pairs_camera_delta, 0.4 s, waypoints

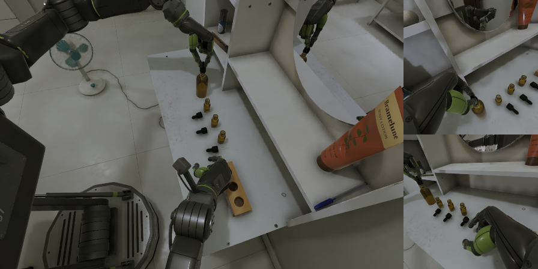R 8 83 580, -34 -13 93, 89 -38 27, 17, tips 15 24 124, 15 69 125, 6 43 74, -10 40 66, -22 39 60. L 4 -239 662, 6 78 62, -99 11 -5, 0, tips 15 -40 124, 16 -55 125, 7 -45 63, -10 -43 56, -22 -42 51. Base. Camera 594, 4 -51 -86

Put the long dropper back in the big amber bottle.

R: position x=+0 y=+0 z=+0 rotation rx=+0.0 ry=+0.0 rz=+0.0 thumb thumb_x=+0 thumb_y=+0 thumb_z=+0 index index_x=+0 index_y=+0 index_z=+0 middle middle_x=+0 middle_y=+0 middle_z=+0 ring ring_x=+0 ring_y=+0 ring_z=+0 little little_x=+0 little_y=+0 little_z=+0 | L: position x=+0 y=+5 z=+8 thumb thumb_x=+1 thumb_y=-12 thumb_z=-4 index index_x=+2 index_y=+11 index_z=-4 middle middle_x=+0 middle_y=+0 middle_z=+0 ring ring_x=+0 ring_y=+1 ring_z=+0 little little_x=+1 little_y=+1 little_z=+1 | base forward=+0 left=+0 turn_left=+0.0
